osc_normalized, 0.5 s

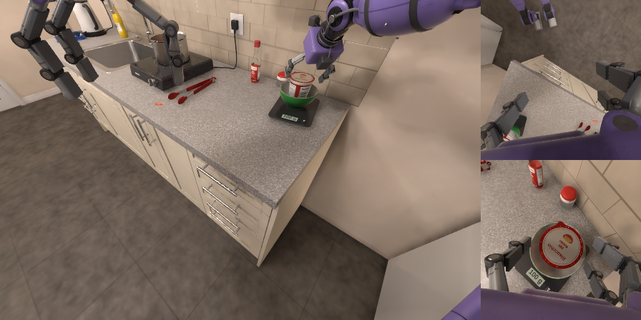R 837 -305 150, 58 0 -82, 0 -100 0, 112. L 472 129 299, 0 0 -100, 0 100 0, 128. Camera 187 -8 428, 67 -7 -74, -10 -100 0

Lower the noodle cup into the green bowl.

[-0.551, 0.000, 0.207, 0.001, 0.005, -0.001, -0.75, 0.000, 0.000, 0.000, 0.000, 0.000, 0.000, -1.00]
